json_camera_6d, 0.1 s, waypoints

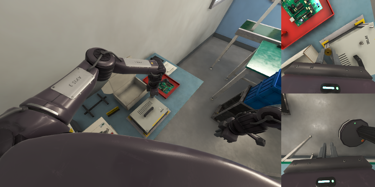R 437 227 576, -1 53 85, -63 65 -41, 12. L 85 11 769, 0 53 85, 14 84 -53, 23. Base. Head 10 58. Camera 741, 0 -53 -85
{"right": {"position": [0.437, 0.227, 0.576], "rotation": [0.773, 0.540, -0.332, -0.634, 0.654, -0.412], "gripper": 0.012}, "left": {"position": [0.085, 0.011, 0.769], "rotation": [0.989, -0.125, 0.073, 0.145, 0.838, -0.526], "gripper": 0.023}, "base": [0.000, 0.000, 0.000], "head": [0.173, 1.011]}

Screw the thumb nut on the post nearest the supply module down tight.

{"right": {"position": [0.437, 0.227, 0.576], "rotation": [0.774, 0.539, -0.333, -0.634, 0.655, -0.412], "gripper": 0.012}, "left": {"position": [0.085, 0.011, 0.769], "rotation": [0.861, 0.432, -0.270, -0.509, 0.733, -0.451], "gripper": 0.020}, "base": [0.000, 0.000, -0.001], "head": [0.158, 1.008]}
